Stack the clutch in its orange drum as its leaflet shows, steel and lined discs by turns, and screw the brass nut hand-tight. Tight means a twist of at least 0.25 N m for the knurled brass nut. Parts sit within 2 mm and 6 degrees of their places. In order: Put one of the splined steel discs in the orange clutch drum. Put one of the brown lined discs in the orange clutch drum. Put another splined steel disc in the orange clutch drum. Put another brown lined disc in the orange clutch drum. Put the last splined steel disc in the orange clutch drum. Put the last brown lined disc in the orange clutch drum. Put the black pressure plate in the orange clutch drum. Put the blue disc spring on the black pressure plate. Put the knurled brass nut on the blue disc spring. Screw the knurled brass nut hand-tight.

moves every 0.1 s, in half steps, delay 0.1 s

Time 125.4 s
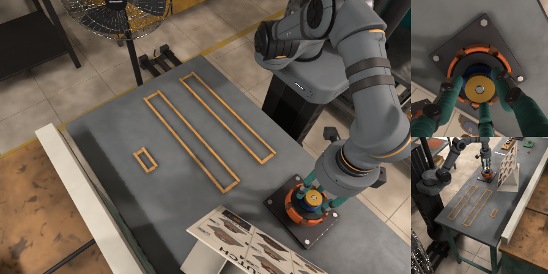C559 R571665304500600500563500578048e562577361

R500500500500392500500
R500500500500392502500
R500500500500392502500
R500500500500390500500
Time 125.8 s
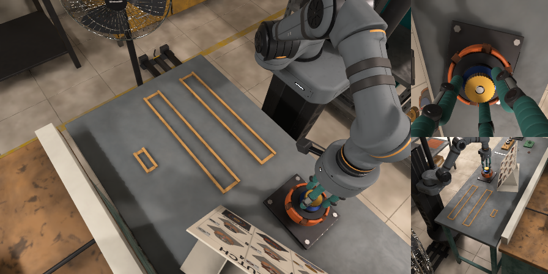C559 R571665304500600500485500599048e562577361

R500500500500392500500
R500500500500392500500
R500500500500416502500
R500500500500460502500
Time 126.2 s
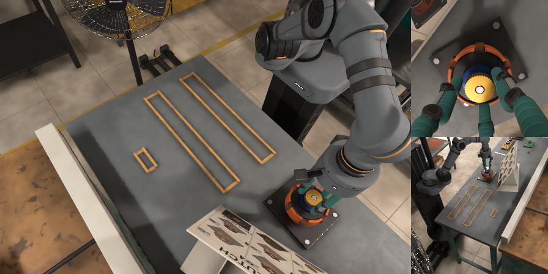C559 R571665304500600500418500557048e562577361

hold
hold
R500500500500502500483
hold
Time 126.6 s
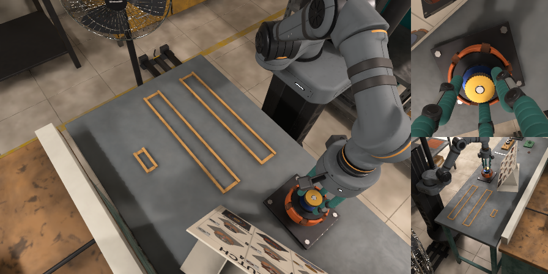C559 R571665304500600500413500549048e562577361

hold
hold
hold
hold
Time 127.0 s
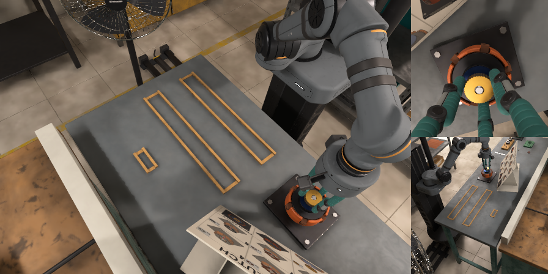C559 R570665304500600500413500549041e562577361

R500500500500508498500
R500500500500546498500
R502500500500586498500
R502500498500604500500e498506502
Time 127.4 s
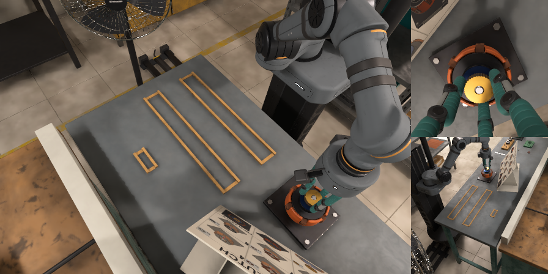C559 R570665304500600500428500569040e562577361

R502500498500608498500
R500500498500610498500
R500500498500608498500
R500500498500608498500
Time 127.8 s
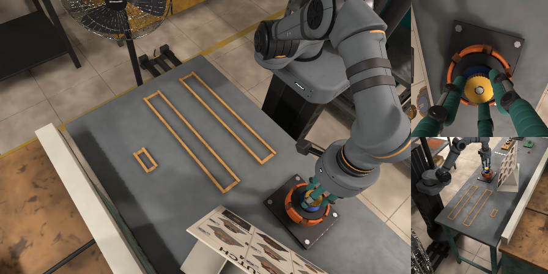C559 R571665304500600500502500600040e562577361

R500500498500608498500
R500500498500610498500
R500500498500610498500
R500500498500608498500
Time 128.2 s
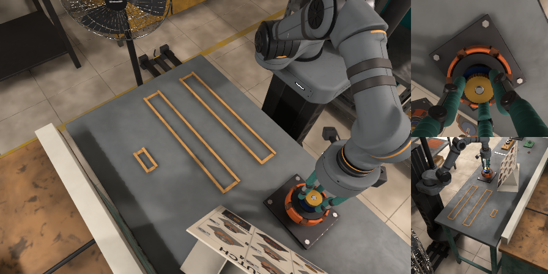C559 R571665304500600500575500566040e562577361

R500500498500608498500
R500500498500608500500e497504504
R500500500498610500500
R500500500498610500500
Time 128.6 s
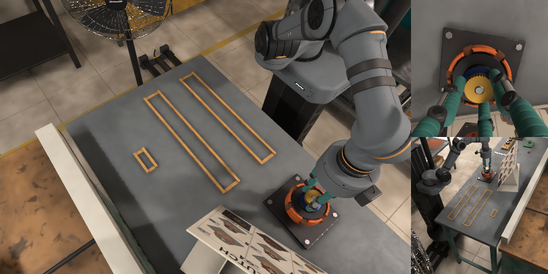C559 R571665304500600500599500489040e562577361

R500500500500608498500
R500500500500608498500
R500500500500608500500
R500500500500608500500
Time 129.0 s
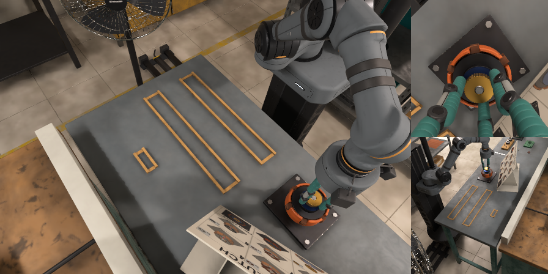C559 R571665304500600500559500419040e562577361

R500500500500610500500
R500500500500610500500e495508503
R500500500500608500500
R500500500500608500500
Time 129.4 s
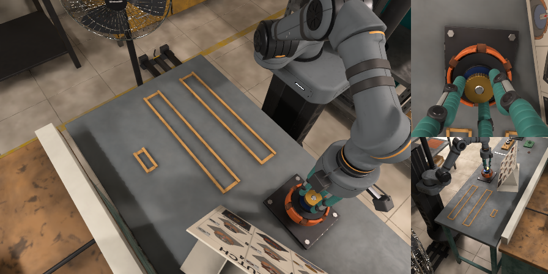C559 R571665304500600500479500402040e561578361

R500500500500608500500
R500500500500608500500
R500500500500610500500
R500500500500610498500
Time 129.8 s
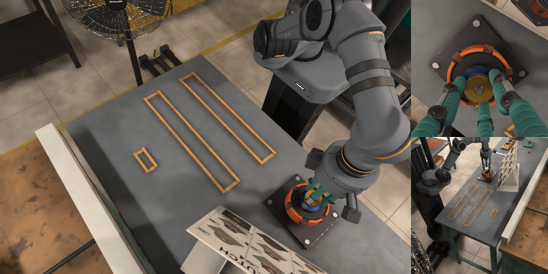C559 R571665304500600500414500449040e561578361

R502500500500600498500
R502500500500562500500
R502500500500522500500
hold
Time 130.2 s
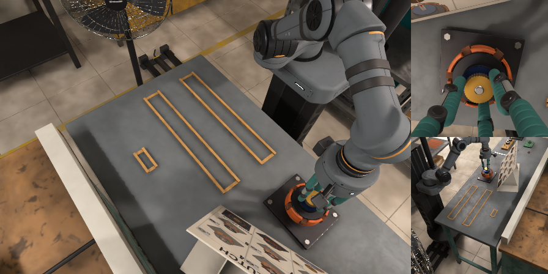C559 R570665304500600500400500506040e561578361

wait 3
R502500500500500500514
R502500500500500500508
hold
hold
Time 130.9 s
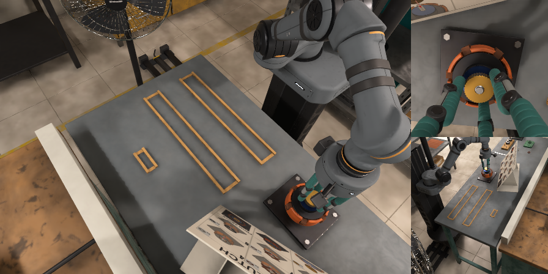C559 R571665304500600500400500506048e562578361

R498500500500474500500
R498500500500430500500
R498500500500402500500
R500500500500394500500
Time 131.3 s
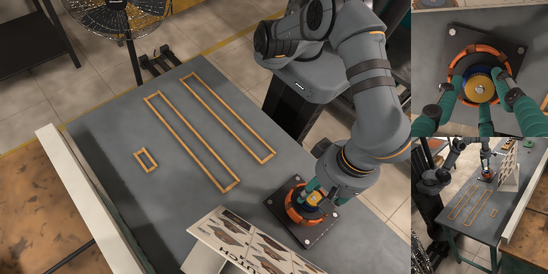C559 R571665304500600500402500481048e562578361

R500500500500392500500
R500500500500390500500
R500500500500390500500
R500500500500392500500
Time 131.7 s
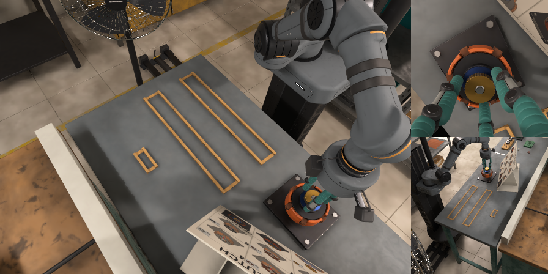C559 R571665304500600500447500415048e562577361

R500500500500392500500
R500500500500392500500
R500500500500392500500
R500500500500392500500
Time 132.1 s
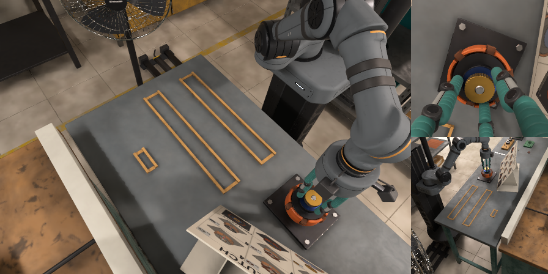C559 R571665304500600500527500404048e562577361

R500500500500392500500
R500500500500392500500
R500500500500392500500
R498500500500392500500e496506501
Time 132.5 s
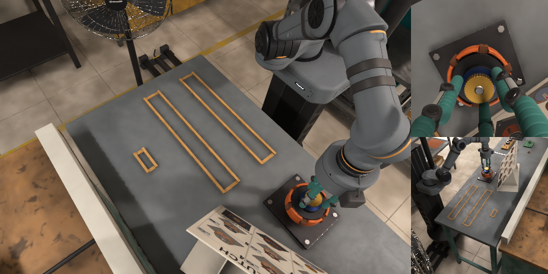C559 R571665304500600500589500455048e562577361

R498500500500392500500
R500500500500392500500
R502500500500390500500
R500500500500392500500
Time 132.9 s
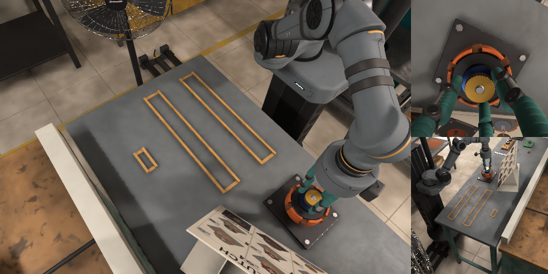C559 R571665304500600500593500536048e561577361

R498500500500392500500
R500500500500392502500
R502500500500392502500
R502500500500390500500
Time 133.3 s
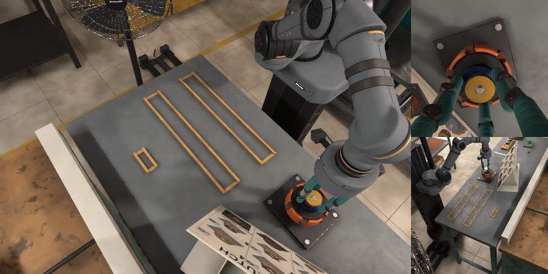C559 R570665304500600500536500593048e562577361

R500500500500392500500
R498500500500392500500
R500500500500392500500
R500500500500392500500
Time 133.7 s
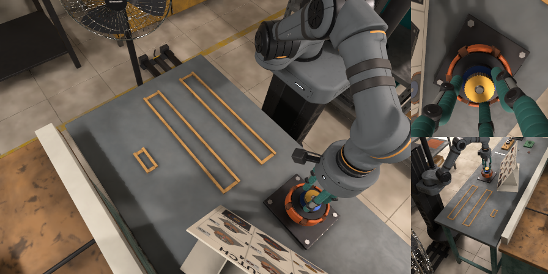C559 R571665304500600500455500589048e562577361

R500500500498416500500
R498500500498460500500
hold
R500500500
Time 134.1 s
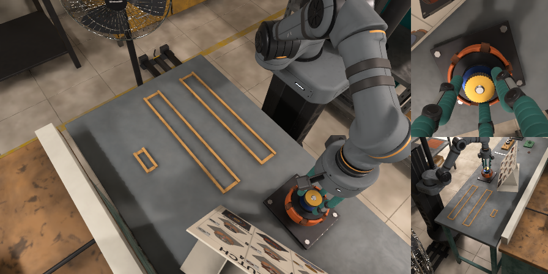C559 R571665304501600500413501549048e562577361

R500500500500500502483
R500500500
hold
hold
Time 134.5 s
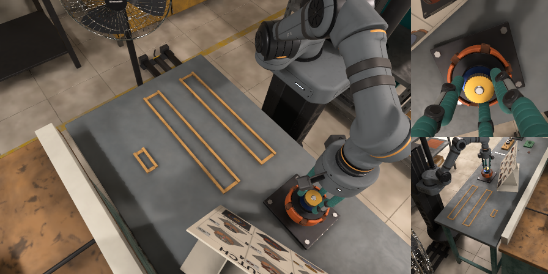C559 R571665304500600500413500549042e562576361

hold
hold
R500500498500508500500
R500500498500548498500
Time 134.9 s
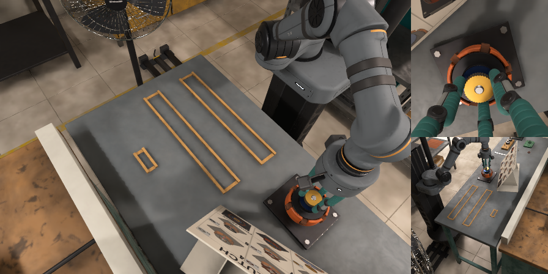C559 R571665304500600500413500549040e562576361

R500500498500588498500
R500500498500606498500e496508499
R500500498500608498500
R500500500500608498500
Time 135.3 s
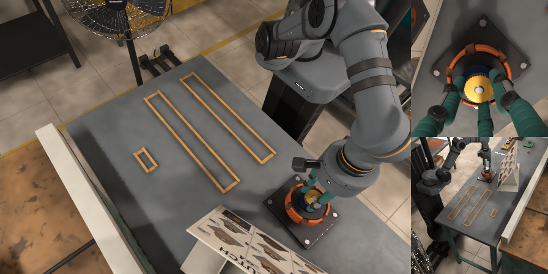C559 R571665304500600500452500588040e562577361

R500500500500608498500
R500500500500608498500
R500500500500610498500
R500500500500610498500
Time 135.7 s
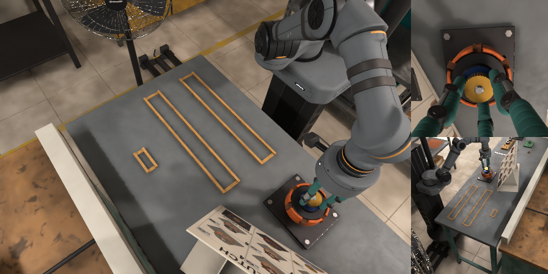C559 R571665304499600500532500595040e562577361

R500500500500608498500
R500500500500608498500
R500500500500608498500
R500500500498610498500e494504503
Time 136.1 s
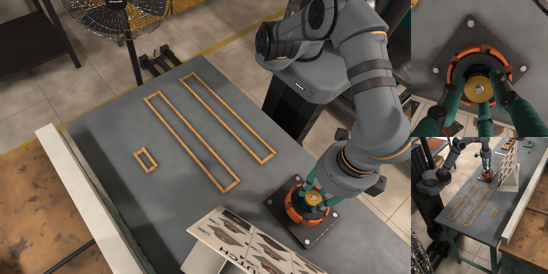C559 R571665304500600500592500540040e562577361

R500500500498610498500
R500500500498608498500
R500500500500608498500
R500500500500608498500
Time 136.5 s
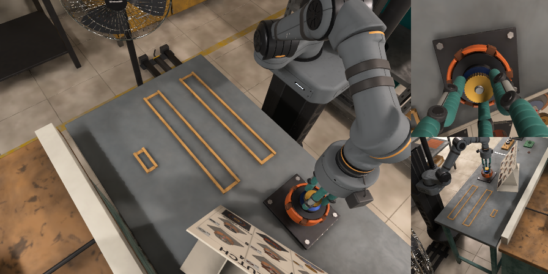C559 R571665304500600500591500459040e562577361

R500500500500608498500
R500500500500610498500
R502500500500610498500
R502500500500608498500
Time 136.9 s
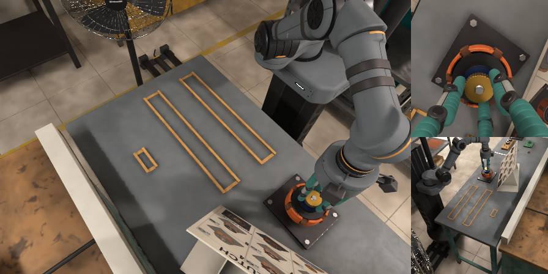C559 R570665304500600500531500405040e562577361

R502500500500608498500e496506501
R502500500500608498500
R500500500500610498500
R500500498500610500500
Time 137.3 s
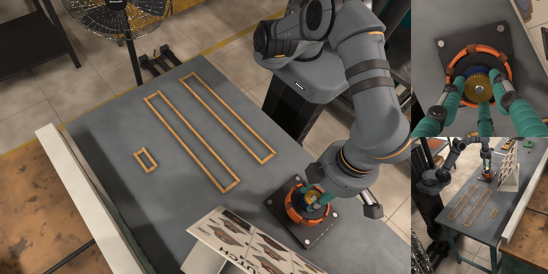C559 R570665304500600500451500413040e561578361

R500500498500610500500
R500500498500610500500
R500500498500604500500
R500500498500566500500
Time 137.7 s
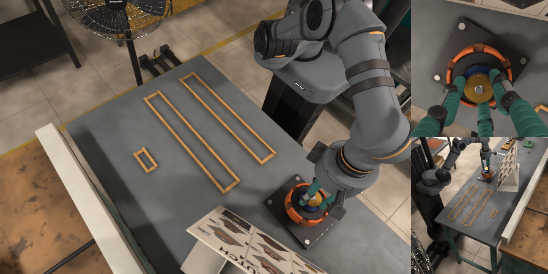C559 R571665304500600500403500477040e562578361

R500500498500526500500
hold
hold
R500500498498504500515
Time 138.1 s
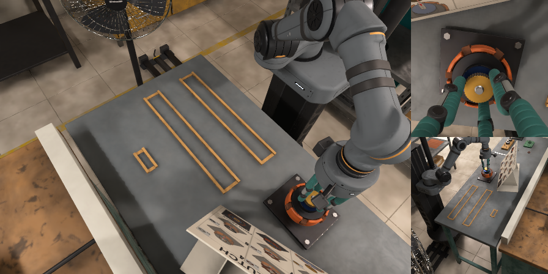C559 R571665304500600501400499504040e562578361

R500500498498504500514
hold
hold
R500498502500500500512
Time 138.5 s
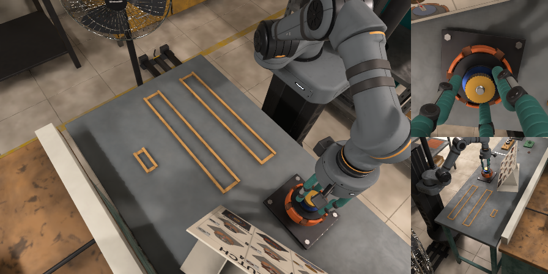C559 R571665304500600500400500506054e562578361

R500484502
R500470500500500500525
R500452498
R500440502498500500540
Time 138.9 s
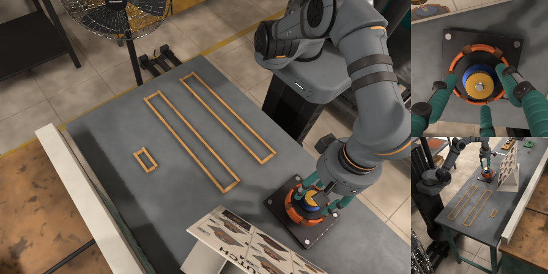C559 R571662304500600500400500506068e562576362

R499446510488500498534
R495458520476500497500
R495468522477500495500
R496474516482500496500
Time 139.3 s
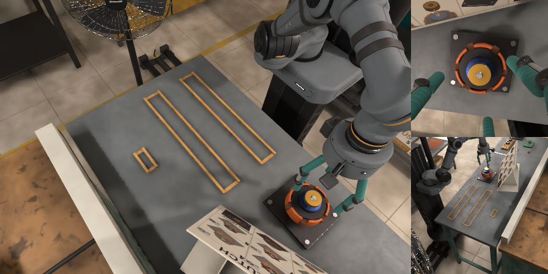C559 R570651306501600490400502506103e560570371

R495480505486500496500e496470540
R499482508488500498500e518458543
R504478517482500497500e521462564
R503468525474500496500e510474586
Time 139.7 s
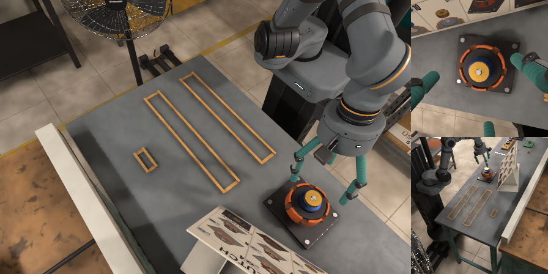C559 R569645308504597478400505505111e559563383

R494460527470500496500e502484597
R494460525470500496500e499494597
R498474516480500497500e497500566
R499490506
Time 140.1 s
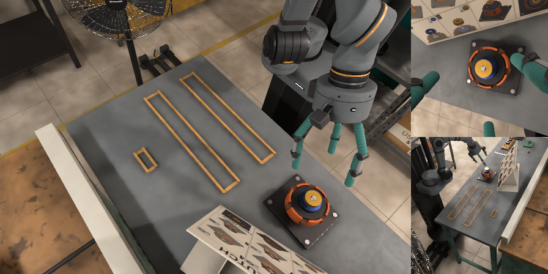C559 R569637314507590457401510504111e560559404

R500498500500500500500
hold
hold
R500500500
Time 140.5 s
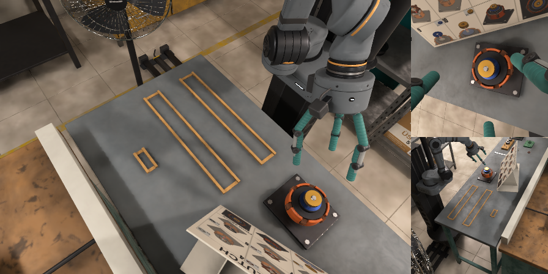C559 R569636314508588453401510503111e560559407

hold
hold
hold
hold
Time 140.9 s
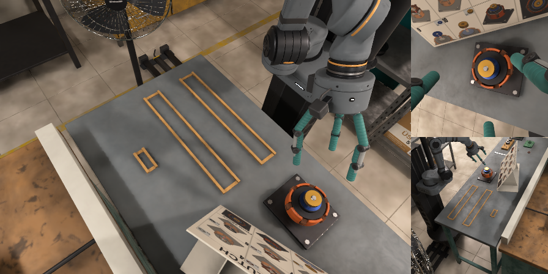C559 R569636314508588454401510503111e560559407

hold
hold
hold
hold
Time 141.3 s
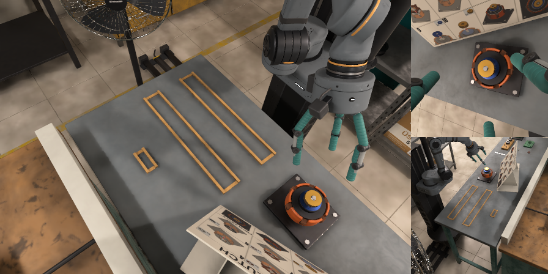C559 R569636314508588454401510503111e560559407

hold
hold
hold
hold
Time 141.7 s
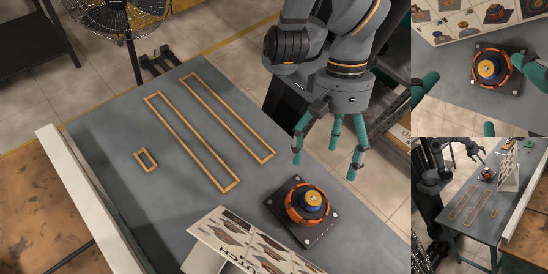C559 R569636314508588454401510503111e560559407

done
